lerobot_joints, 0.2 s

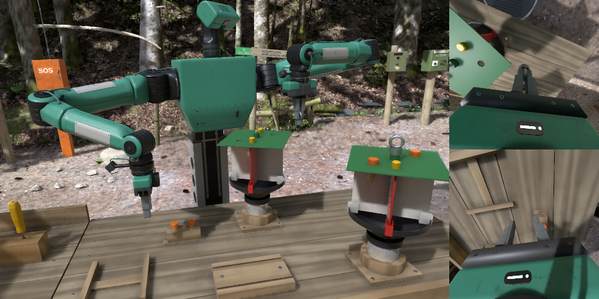R joints 81 68 -99 117 -101 77 -31, 484 -348 931, 0 0 -100, -99 14 0, 41. L joints 111 55 -95 133 107 -91 78, 404 212 1151, 0 1 -100, -2 100 1, 6. Torso joints 701. Base. Camera 1353 -361 1368, -91 28 -29, 30 95 -4
{"right_j1.pos": 81.1, "right_j2.pos": 67.6, "right_j3.pos": -98.7, "right_j4.pos": 116.7, "right_j5.pos": -101.0, "right_j6.pos": 76.6, "right_j7.pos": -31.3, "right_grip.pos": 37, "left_j1.pos": 111.4, "left_j2.pos": 55.2, "left_j3.pos": -95.2, "left_j4.pos": 132.7, "left_j5.pos": 107.1, "left_j6.pos": -91.3, "left_j7.pos": 78.3, "left_grip.pos": 6, "t1.pos": 700.8, "forward.pos": 0.0, "left.pos": 0.0, "turn_left.pos": 0.0}

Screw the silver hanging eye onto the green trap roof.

{"right_j1.pos": 81.1, "right_j2.pos": 67.7, "right_j3.pos": -98.6, "right_j4.pos": 116.7, "right_j5.pos": -101.0, "right_j6.pos": 76.6, "right_j7.pos": -31.3, "right_grip.pos": 37, "left_j1.pos": 113.2, "left_j2.pos": 49.7, "left_j3.pos": -94.9, "left_j4.pos": 130.3, "left_j5.pos": 109.6, "left_j6.pos": -89.9, "left_j7.pos": 90.3, "left_grip.pos": 0, "t1.pos": 700.4, "forward.pos": 0.0, "left.pos": 0.0, "turn_left.pos": 0.0}
